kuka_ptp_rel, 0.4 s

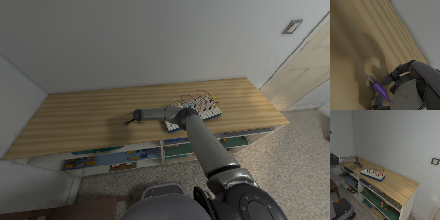R joints 80 -1 62 59 53 45 -101, 587 108 2, 0 0 -100, 99 16 0, 13, tips 14 21 91, 14 57 92, 5 36 62, -8 34 56. Torso joints 787. Base. Head -8 52. Camera 126 -11 673, 61 -9 -79, -14 -99 0

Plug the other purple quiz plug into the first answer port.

PTP_REL {A1 -0.43, A2 -0.22, A3 -0.20, A4 -0.56, A5 -0.19, A6 -0.34, A7 0.08}
GRIP(5.7)
SET_thumb({thumb_x 0.0, thumb_y 4.6, thumb_z 0.0})
SET_index({index_x 0.6, index_y -6.1, index_z -0.1})
